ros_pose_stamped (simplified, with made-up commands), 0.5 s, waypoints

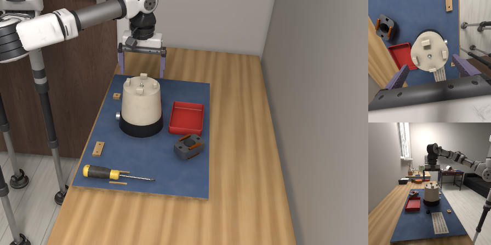R 653 18 215, 0 0 -100, -94 -33 0, 110. Base. Camera 1123 -900 827, -26 75 -61, 92 38 8
pose: {position: {x: 0.6531, y: 0.0182, z: 0.2146}, orientation: {x: 0.815, y: -0.579, z: 0.003, w: 0.000}}
gripper: {position: 0.1095}
base: {forward: 0.0000, left: 0.0000, turn_left: 0.000}

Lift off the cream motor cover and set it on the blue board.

pose: {position: {x: 0.6531, y: 0.0158, z: 0.1795}, orientation: {x: 0.816, y: -0.579, z: -0.001, w: 0.001}}
base: {forward: 0.0000, left: -0.0002, turn_left: 0.000}
